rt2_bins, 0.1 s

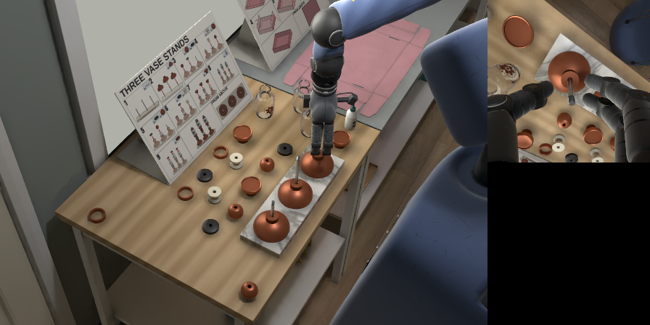R 612 -312 120, -3 0 -100, -74 67 2, 43, tips 0 -33 176, 15 32 178, -15 32 178. Base. Camera -178 660 1399, 50 -45 -74, -66 -75 1

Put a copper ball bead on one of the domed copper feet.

0 128 128 128 128 128 128 164 128 121 130 128 135 130 128 135 130 128 128 128
